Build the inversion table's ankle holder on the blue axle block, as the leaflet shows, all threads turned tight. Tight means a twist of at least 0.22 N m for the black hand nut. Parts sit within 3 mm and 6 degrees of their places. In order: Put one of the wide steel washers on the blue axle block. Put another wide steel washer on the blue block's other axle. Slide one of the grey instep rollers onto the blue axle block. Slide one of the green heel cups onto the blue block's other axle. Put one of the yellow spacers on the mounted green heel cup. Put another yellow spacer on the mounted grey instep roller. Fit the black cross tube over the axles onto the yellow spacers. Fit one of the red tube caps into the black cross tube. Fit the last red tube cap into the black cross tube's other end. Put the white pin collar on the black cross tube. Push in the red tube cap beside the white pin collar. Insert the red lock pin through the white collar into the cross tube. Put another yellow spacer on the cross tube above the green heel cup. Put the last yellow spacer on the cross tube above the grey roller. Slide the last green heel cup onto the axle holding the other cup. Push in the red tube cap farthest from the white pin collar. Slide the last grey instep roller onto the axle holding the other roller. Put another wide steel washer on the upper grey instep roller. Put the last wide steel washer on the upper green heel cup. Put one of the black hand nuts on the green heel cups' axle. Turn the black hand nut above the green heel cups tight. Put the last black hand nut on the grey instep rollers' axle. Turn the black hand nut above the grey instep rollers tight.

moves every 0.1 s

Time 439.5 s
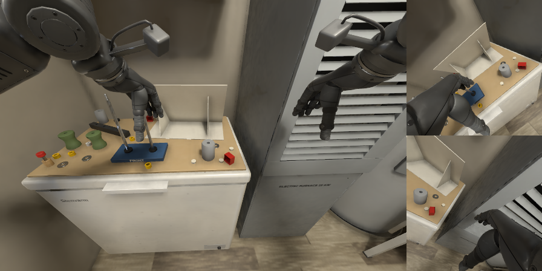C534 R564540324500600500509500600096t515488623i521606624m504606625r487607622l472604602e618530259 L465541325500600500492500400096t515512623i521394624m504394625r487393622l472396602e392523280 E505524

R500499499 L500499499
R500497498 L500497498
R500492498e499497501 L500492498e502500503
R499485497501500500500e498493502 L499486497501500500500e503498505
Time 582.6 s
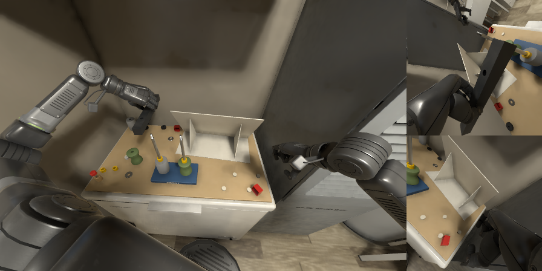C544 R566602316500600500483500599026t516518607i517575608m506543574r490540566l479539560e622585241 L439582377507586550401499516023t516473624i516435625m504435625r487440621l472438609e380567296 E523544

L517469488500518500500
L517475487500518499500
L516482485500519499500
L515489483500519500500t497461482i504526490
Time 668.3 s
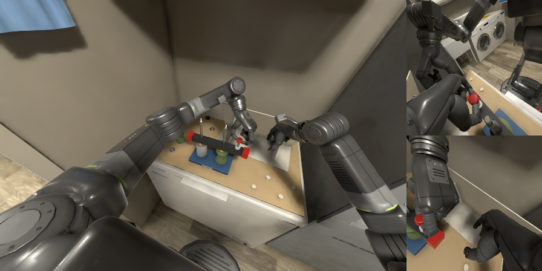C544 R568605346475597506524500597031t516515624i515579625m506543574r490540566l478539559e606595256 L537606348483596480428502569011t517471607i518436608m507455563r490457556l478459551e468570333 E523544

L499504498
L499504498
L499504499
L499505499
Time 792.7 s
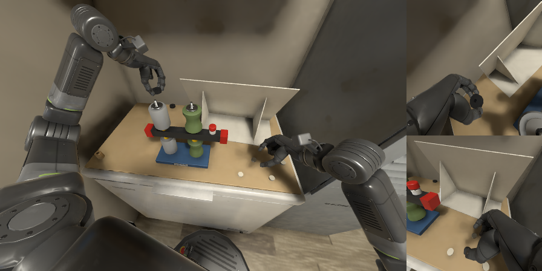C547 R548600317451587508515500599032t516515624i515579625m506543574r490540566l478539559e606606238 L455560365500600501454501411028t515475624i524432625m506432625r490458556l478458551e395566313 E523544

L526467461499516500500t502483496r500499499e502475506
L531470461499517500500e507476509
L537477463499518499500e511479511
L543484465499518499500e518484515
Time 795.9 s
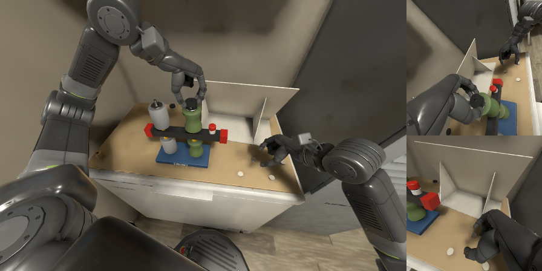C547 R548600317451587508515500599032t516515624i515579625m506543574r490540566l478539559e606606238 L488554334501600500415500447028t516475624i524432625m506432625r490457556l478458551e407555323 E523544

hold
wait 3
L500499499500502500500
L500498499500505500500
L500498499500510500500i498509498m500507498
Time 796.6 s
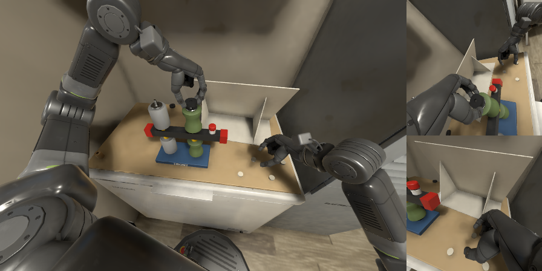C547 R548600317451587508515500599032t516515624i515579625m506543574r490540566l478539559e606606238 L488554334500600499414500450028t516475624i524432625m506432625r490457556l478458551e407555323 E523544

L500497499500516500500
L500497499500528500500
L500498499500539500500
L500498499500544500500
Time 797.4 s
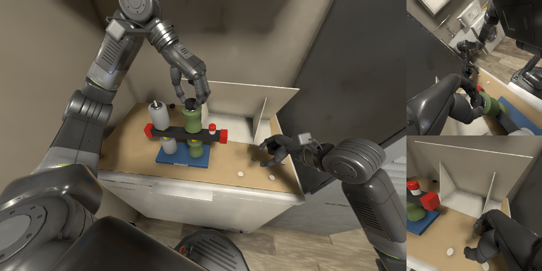C547 R548600317451587508515500599032t516515624i515579625m506543574r490540566l478539559e606606238 L488554334500600500413500549028t518475624i524431626m506431625r490457556l478458551e416556328 E523544

L500498500500530500500e511482505
L500498500500517500500
L500498499501507500500
hold
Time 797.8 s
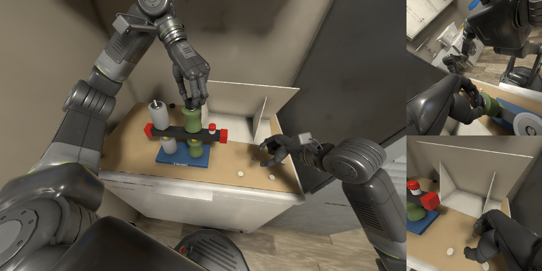C547 R548599317451587508515500599032t516515624i515579625m506543574r490540566l478539559e606606238 L488554334500600499431501572028t517475624i524431626m506431625r490457556l478458551e420552329 E523544

hold
L500499499500500500500
hold
hold
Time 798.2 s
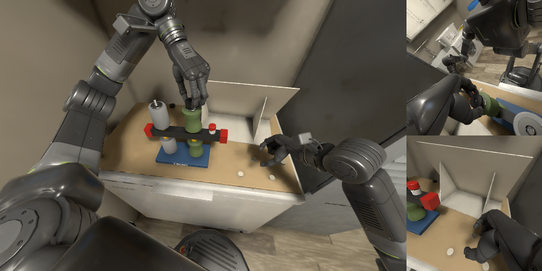C547 R548599317451587508515500599032t516515624i515579625m506543574r490540566l478539559e606606238 L489554334500600499431501573028t517475624i524431626m506431625r490457556l478458551e420552329 E523544

hold
L500499499500500500500
hold
Lt498484496
hold
Lt498485496m500508498
L500498499501498500500t499493498i500504499m500504499
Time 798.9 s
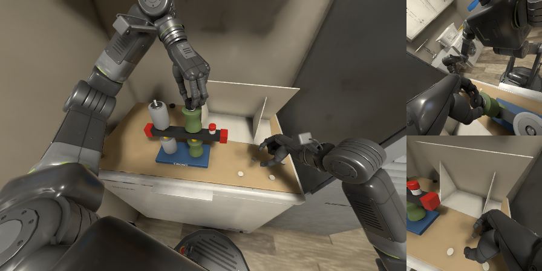C547 R548599317451587508515500599032t516515624i515579625m506543574r490540566l478539559e606606238 L489554334500600499431501573028t516475624i524431626m506431625r490457556l478458551e420552329 E523544

L500498500501494500500t501500500i500499500m500500499
L500498500501483500500t501501500m500499500
L500498499500469500500t501502500i499498500m500499500
L499498498500458500500t500502500i499498500m500498500
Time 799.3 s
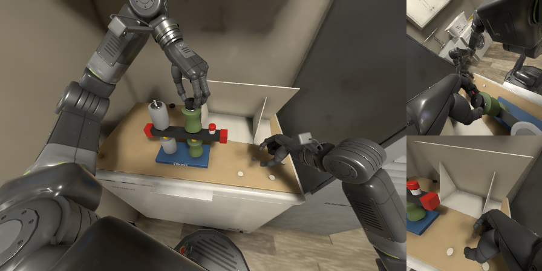C547 R548599317450587508515500599032t516515624i515579625m506543574r490540566l478539559e606606238 L488554334500600500416500554032t516477624i524429626m506430625r490457556l478458551e414552327 E523544

L499498498500452500500t500503500i500498500m500497500
L500498498500449500500
L500499498500448500500t500501500e474488483
L501499497500448500500i500499500r500501502l500501501
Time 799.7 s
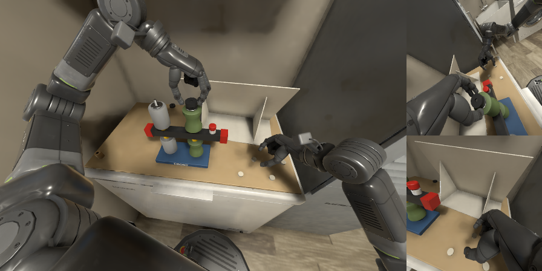C547 R548599317451587508515500599032t516515624i515579625m506543574r490540566l478539559e606606238 L488554334500600500401500485037t516479624i524427626m506427625r490457556l478458551e402549320 E523544

L501499497500448500500r500502504l501502503
L502499498500448500500t499500500r500501503l501502506
L502499499500448500500i500500499r500501506l500501504
L502498499500453500500t499501500l500500502
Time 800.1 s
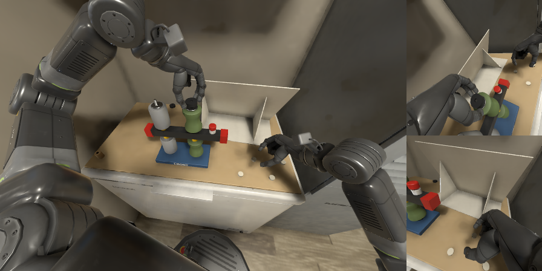C547 R548600317451587508515500599032t516515624i515579625m506543574r490540566l478539559e606606238 L488554334500600500439500421038t515479624i524426626m506427625r490459560l478460556e404542321 E523544

L502498498500463500500r500500504l500500502e520475507
L501499498500476500500r500500502
L500499499501489500500r500500502
Ll501500501
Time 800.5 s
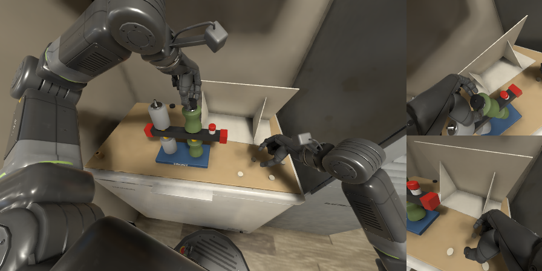C547 R548600317451587508515500599032t516515624i515579625m506543574r490540566l478539559e606606238 L489554334500600500472500404038t515480624i524426625m506427625r490459564l478460558e410536323 E523544

L500499499l501500501
Lm500501500l501501502
L500499499499501500500t500496500i500504500m500505500e497496497
L500499499499502500500e496495496
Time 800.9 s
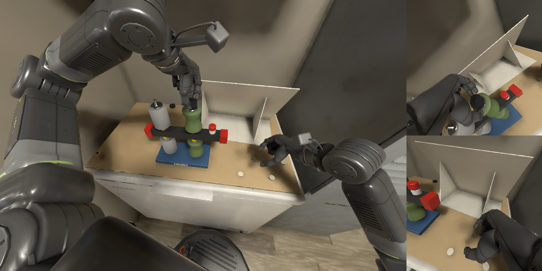C547 R548600317451587508515500599032t516515624i515579625m506543574r490540566l478539559e606606238 L489554334500600500472500404037t515479624i524427625m506428625r490459566l479461560e410535323 E523544

L500499499500505500500t500496500i500504500m500505500e492495494
L500499498500509500500t500499500i500504500m500500499e490499494
L500499498500519500500t500501500i500504500
L500499499500532500500t500499500i500499500m500503499
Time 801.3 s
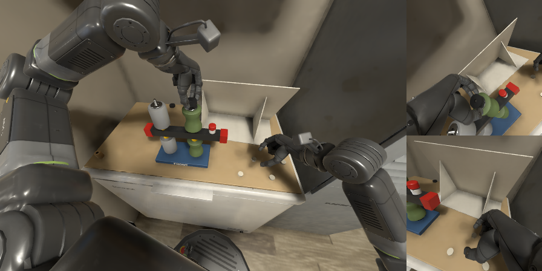C547 R548599317451587508515500599032t516515624i515579625m506543574r490540566l478539559e606606238 L489553333500600500463500407032t515477624i524431625m506430625r490459566l479461560e406535320 E523544

L499499499500544500500t500492499i499503499m500506499r500500499l500500499
L498499499500552500500t501485497i499506498m500509498r500500497l501500497
L499499499500556499500e489516495
L500499500500558499500t500486496i499508498m500509497r500500497l501500497
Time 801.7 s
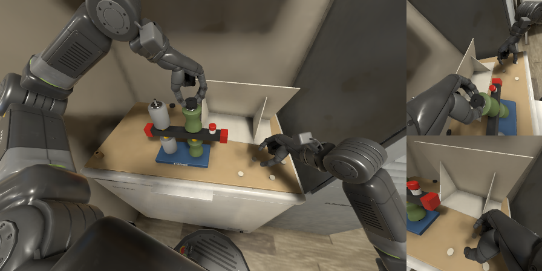C547 R548599317451587508515500599032t516515624i515579625m506543574r490540566l478539559e606606238 L488553333499600499409499458029t516475624i524431625m506431625r490459563l479461557e399542317 E523544

L500499500500558500500m500510497r500500497l501500497
L500499500500557500500
L501499500500557500500r500500497l500500498
L500499500500557500500l500500498e539502522
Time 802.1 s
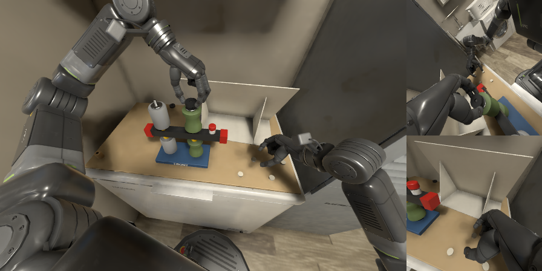C547 R548600317451587508515500599032t516515624i515579625m506543574r490540566l478539559e606606238 L488554334500600499408500538028t517475624i524431625m506432625r490460560l479461554e408547324 E523544

L500499500500552500500
L500499500501540500500t498486497r500499498l500499498
L500499500501525500500
L500499500501511500500
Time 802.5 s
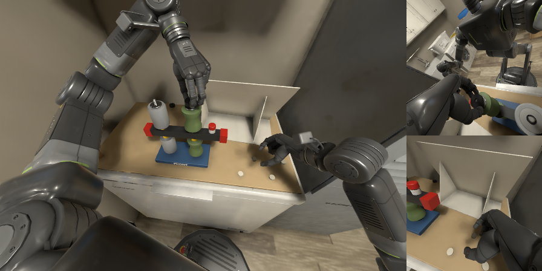C547 R548599317451587508515500599032t516515624i515579625m506543574r490540566l478539559e606606238 L488553334500600500445501584028t517474624i524431625m506432625r490459558l479460552e421547330 E523544

Lr500499498l500499499
hold
Lt497487497m500509497
L500499500501498501500t499494499i500504500m500504499r499500500
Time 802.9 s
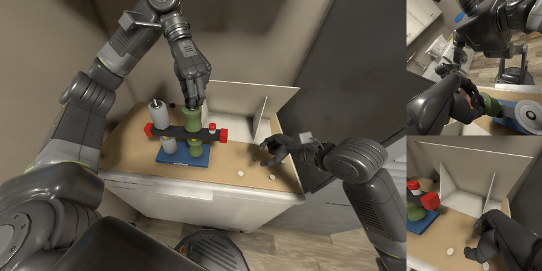C547 R548599317451587508515500599032t516515624i515579625m506543574r490540566l478539559e606606238 L489553334501600500448501585028t517474624i524431625m506432625r490458556l478459551e422547330 E523544

L500499500501495501500t501500500i500499500m500500501r500501501l500501501
L500499499501483501500t500501500m500499500
L499499499500468501500t500502500i499498500m500499500e471498488
L498499499500456501500t500502500i500498500m500498499
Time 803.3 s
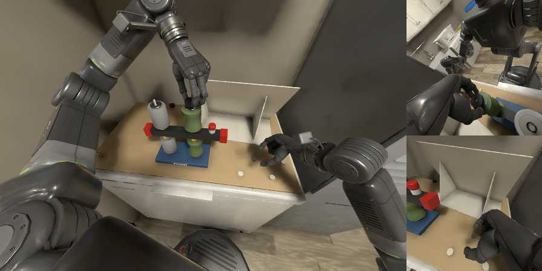C547 R548599317450587508515500599032t516515624i515579625m506543574r490540566l478539559e606606238 L488553334500600500434500575032t517476624i524429625m506430626r490459557l478460552e416546327 E523544

L498499498501448500500t500502500i500498500m500497500
L499499497501444500500t500502500
L500499497500443500500m500499500e468490478
L501499498500442500500
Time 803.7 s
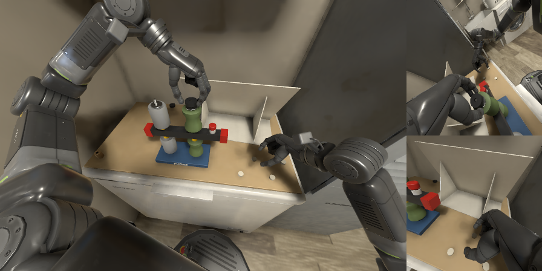C547 R548599317451587508515500599032t516515624i515579625m506543574r490540566l478539559e606606238 L488554334499600499400499500037t517478624i524427625m506427626r490459557l478460552e402544319 E523544

L501499498501442499500t500501500i500501500
L502499498500443499500m500499500r500500502l501500502
L502499498500443500500t499501500r500501504
L502499499500448500500l500500504
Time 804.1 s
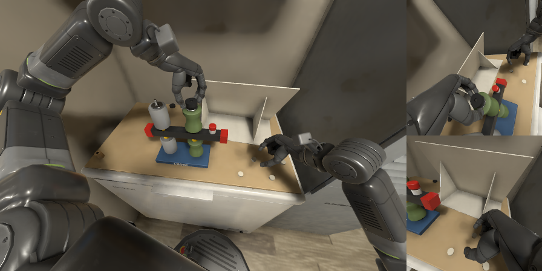C547 R548600317451587508515500599032t516515624i515579625m506543574r490540566l478539559e606606238 L488554334500600499425499433037t516479624i524427625m506427626r490459558l478460553e401539318 E523544

L502498499500455500500l500500503
L501498499500469500500i500499500r500500502l500500503e519483508
L501499499501486500500r500500502
Lr500500502l500500502
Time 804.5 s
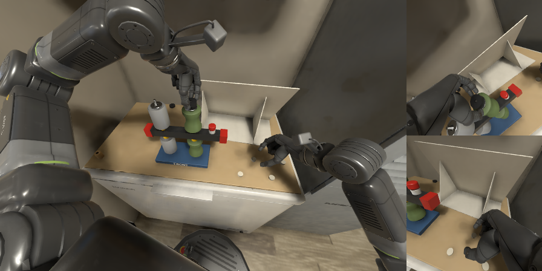C547 R548600317451587508515500599032t516515624i515579625m506543574r490540566l478539559e606606238 L488554334501600500472500404038t516479624i524427625m506426626r491460562l478460557e408532321 E523544

Lr500500502
Lr500500502l500500502
Lt499500500r500500502
Lt499497500i500503500m500504500
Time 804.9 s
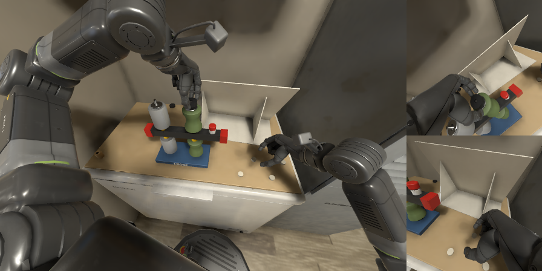C547 R548599317451587508515500599032t516515624i515579625m506543574r490540566l478539559e606606238 L489554334500600500472500404038t516480624i524427625m506426626r490460565l478461559e408532321 E523544

L500499498499501500500t499495500i500505500m500506500
L500499498499503500500t500495500m500506500
L500499499500507500500t500495500i500505500
L500499499500513500500t500497499i499502499m500503498
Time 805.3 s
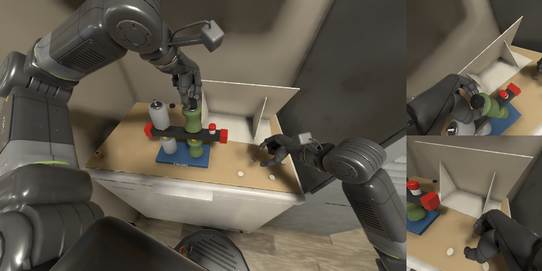C547 R548599317451587508515500599032t516515624i515579625m506543574r490540566l478539559e606606238 L489554333500600499465500406030t515476625i524431626m506431626r490460565l478460559e407533320 E523544

L500499498500525500500t501490498i499504499m500505498r500499498l501500498
L500499499500537500500t501484496i499507498m500508497r500500497
L500499499500545500500t501483495i499508498m500509497l501500497
L500499499500548500500i499509498m500510497r500500497
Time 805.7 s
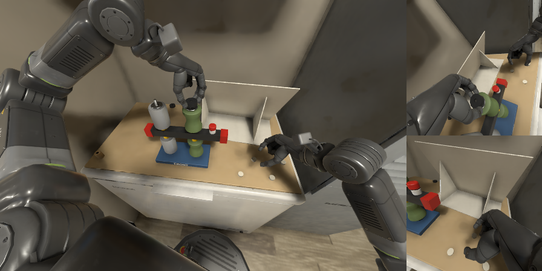C547 R548599317451587508515500599032t516515624i515579625m506543574r490540566l478539559e606606238 L489554333499600499421499438028t516474624i524431625m506431625r491460563l479460557e400540318 E523544

L500499499501549500500r500500497l500500498e493513498
L500499500501549500500t500484496l500500498
L500499500500549500500r500500497l500499498
L500499500500549500500
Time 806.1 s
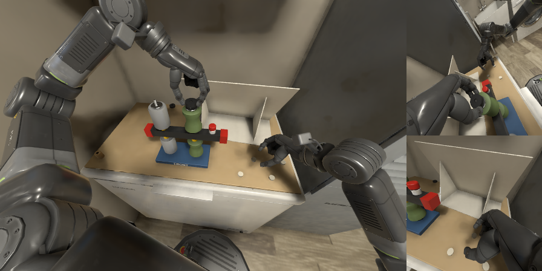C547 R548600317451587508515500599032t516515624i515579625m506543574r490540566l478539559e606606238 L488554334499600499400499495028t516474624i524431625m506432625r491460560l479460555e401545319 E523544

L500499500500549500500t499484496r499499497l500499498e524503516
L501499500500550500500
L501499500501550500500
L501499500501548500500r500499499l500499498
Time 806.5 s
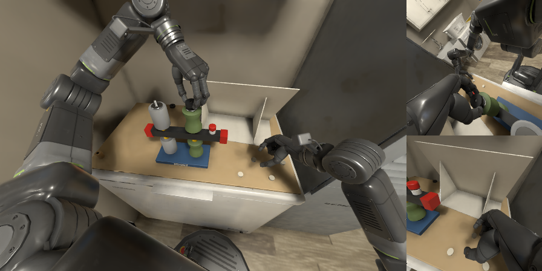C547 R548600317451587508515500599032t516515624i515579625m506543574r490540566l478539559e606606238 L489554334500600500427500569028t516474624i524431625m506432625r490459557l478459553e413547326 E523544

L501499500500540500500
L501499500500530500500e523494508
L500499499501517500500t498484496r500498499
hold
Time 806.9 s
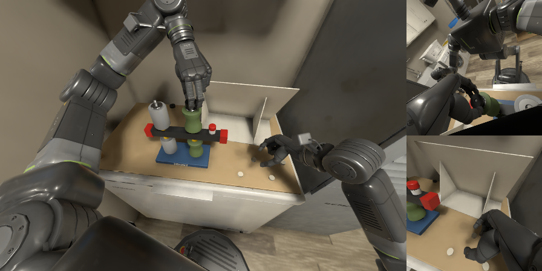C547 R548600317451587508515500599032t516515624i515579625m506543574r490540566l478539559e606606238 L489554334501600500457500590028t516474624i524431625m506432626r490458556l478458551e423545330 E523544

hold
Lt498485496m500508497
L501499500500497501500t499493498i499504499m500504498
L500499500500491501500t501500500i500499500m500501500
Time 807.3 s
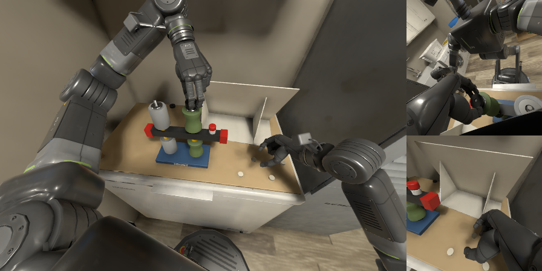C547 R548600317451587508515500599032t516515624i515579625m506543574r490540566l478539559e606606238 L489554334500600500454500589029t516475624i524430625m506431625r490457556l478458551e423545330 E523544

L500499499501478500500t500501500m500499500
L500499499501464500500t500502500i500499500m500499500
L499499499500455500500t500502500i500498500m500498500e462498483
L499498498500451500500t501503500i500497500m500497500
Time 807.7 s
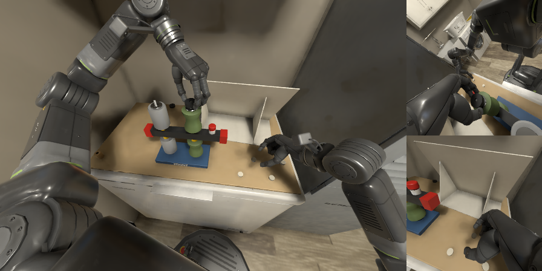C547 R548600317451587508515500599032t516515624i515579625m506543574r490540566l478539559e606606238 L488554334499600500416499554034t516477624i524428625m506429626r490457556l478458551e412545326 E523544

L499498497500449500500
L500499497500449500500t500502500m500498500r500501501l500500501
L500499498500450500500i499500500r500502504l500502504
L501499498501451500500l500501503e483490486
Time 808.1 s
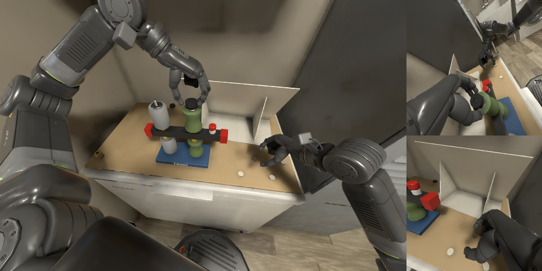C547 R548599317451587508515500599032t516515624i515579625m506543574r490540566l478539559e606606238 L488554334499600499401499483038t516479624i524426625m506427626r490459558l478459553e400543318 E523544

L501498498501450500500t499500500r500501507l501502505
L501498498500449499500r500501505l500500503
L502499498500449499500r500501504l500500503
L502499498500451500500r500500502l500500502
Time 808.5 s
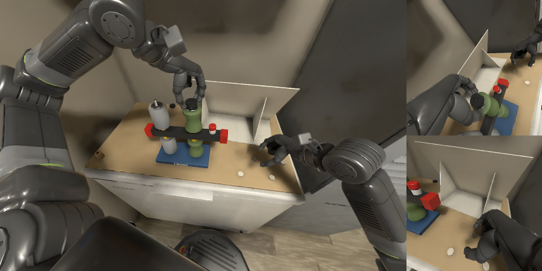C547 R548600317451587508515500599032t516515624i515579625m506543574r490540566l478539559e606606238 L489554334500600499438499422038t515480624i523426625m506427626r490460564l478460557e400538317 E523544

L502498499500458500500r500500502e522477509
L502499499500468500500
L501499499500482500500l501500501
L500499499500493500500
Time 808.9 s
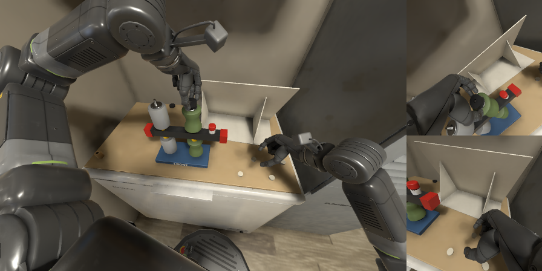C547 R548599317451587508515500599032t516515624i515579625m506543574r490540566l478539559e606606238 L489554333500600499472500404038t515480624i523426625m506427626r490460566l479460559e407530320 E523544

hold
Ll500501501
Lt500497500i500503500m501504499
L500499499500501500500t500495500i500505500m501506499
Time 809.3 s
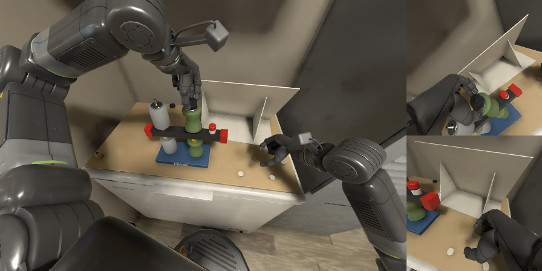C547 R548599317451587508515500599032t516515624i515579625m506543574r490540566l478539559e606606238 L489554333500600499472500404035t515478624i523428625m506429625r490460566l479461560e407530320 E523544

L500499498500503500500i500505500
L500499498500507500500t500499500i500505500m499500500
L500500499500512500500t500498500i500502500m500502500
L500500499500524500500t500491498i500504499m500505499r500500498l500499498
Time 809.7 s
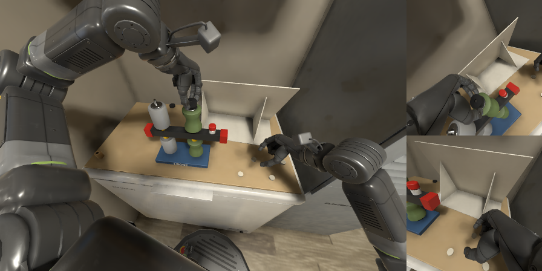C547 R548599317451587508515500599032t516515624i515579625m506543574r490540566l478539559e606606238 L489554333500600499460499409032t516477625i524430626m506430625r490460566l479461560e405532319 E523544

L500499498500537500500t501484496i499507498m500508497r500500497l501500497
L499499499500545500500t501483496i499508498m500508497l501500497
L499499499500547500500t500483496i499509498m500509497r500500497l501499497
L500499499500548500500r500500497l501500497
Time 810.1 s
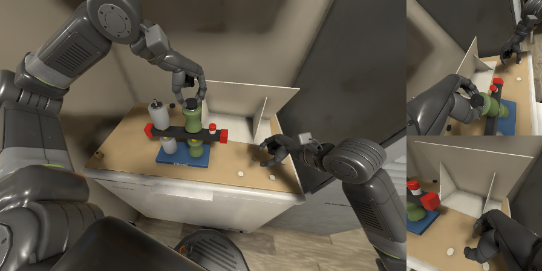C547 R548599317451587508515500599032t516515624i515579625m506543574r490540566l478539559e606606238 L488554333499600499413499451028t516474624i524431625m506431625r490460562l479460556e398540316 E523544

L500499500500549500500i499510498r500500497l500500498e501510501
L500499500500549499500r500500497l500500498
L500499500500549500500
L501499500500550500500r500499497l500499498
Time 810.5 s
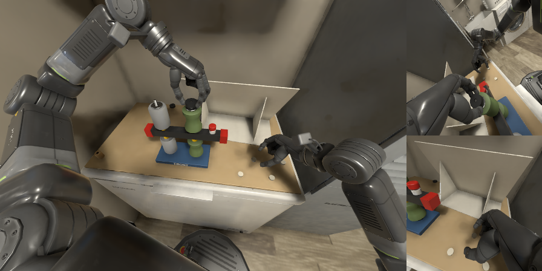C547 R548600317451587508515500599032t516515624i515579625m506543574r490540566l478539559e606606238 L488554334499600499402499520028t516474624i525431626m506431625r491460559l479460553e402544319 E523544

L501499500501549500500
L501499500501550500500e534501519
L501499500501548500500r499499499l500499499
L501499500500541500500
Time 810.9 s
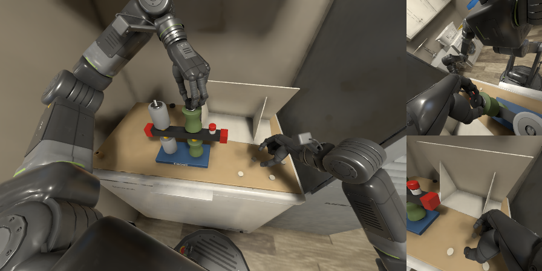C547 R548599317451587508515500599032t516515624i515579625m506543574r490540566l478539559e606606238 L489554334500600500437500578028t517474624i525431626m506431625r490459557l478459552e415545327 E523544

L501499500500532501500
L501499500501519501500t498484495r500498499l500499499
hold
hold
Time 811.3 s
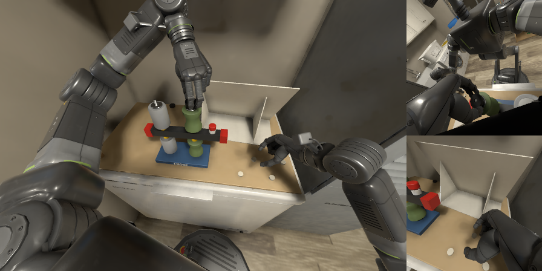C547 R548599317451587508515500599032t516515624i515579625m506543574r490540566l478539559e606606238 L489554334500600500457500590028t516474624i525431626m506431625r490457556l478458551e423545330 E523544

hold
L501499499501496501500t499488497i498507498m500507498
L500499499501491501500t500496499i499503499m500502499
L500498499501478500500t500501500i500499500m500499500e479498492
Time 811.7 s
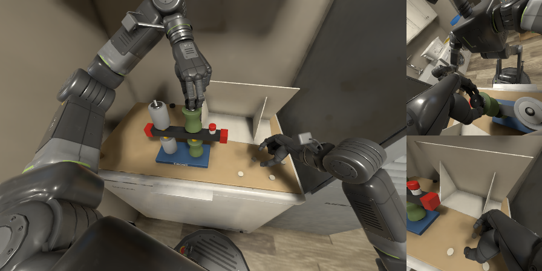C547 R548599317451587508515500599032t516515624i515579625m506543574r490540566l478539559e606606238 L489554334500600500449500586030t516475624i524431626m507430625r490457556l478458551e422545330 E523544

L500498499501464500500i500499500m500499500
L499499499500454500500t500501500i500498500m500498500
L499499498500451500500t500502500i500498500m500498500
L499499498500449500500t500503500i500497500m500497500e463494478
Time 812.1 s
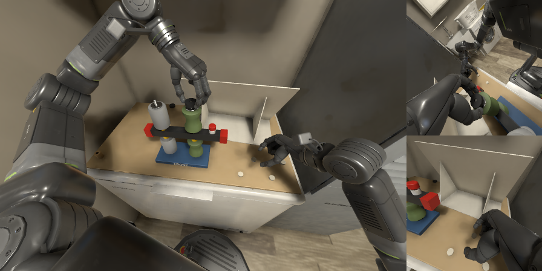C547 R548600317451587508515500599032t516515624i515579625m506543574r490540566l478539559e606606238 L488554334499600500411499545034t516477624i525428626m507428625r490457556l478458551e408545323 E523544

L500499498500450500500t500502500m500498500
L501499498501450500500i500498500r500502504l500502503
L501499498501450500500t500501500i499500500r500501504l500501503
L501499498500450500500t499501500r500502507l500501503
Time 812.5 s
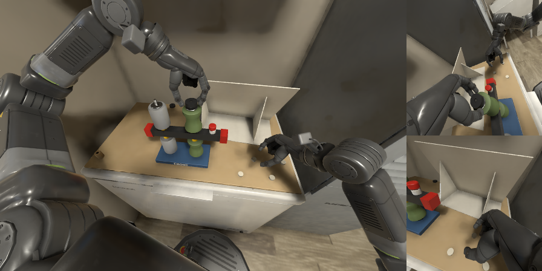C547 R548599317451587508515500599032t516515624i515579625m506543574r490540566l478539559e606606238 L488554334499600500406499465038t516479624i524426626m507426625r490458559l478459553e398542316 E523544

L501498498500450499500l501502504
L502498498500450499500r500500503
L502499498500450500500r500500502l501501503e519478509
L502499498500457500500r500500502
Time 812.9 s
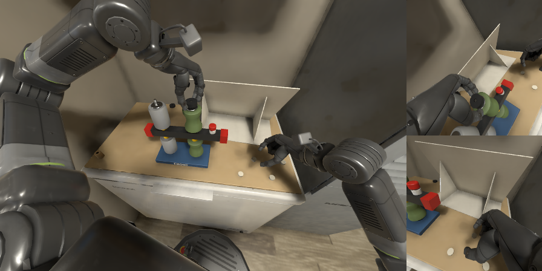C547 R548599317451587508515500599032t516515624i515579625m506543574r490540566l478539559e606606238 L489554333500600500451500413038t515479624i524427626m507426625r490459564l479461557e402535318 E523544

L501498499500468500500l500500502
L501499499500482500500r500500502
Ll500500502
hold
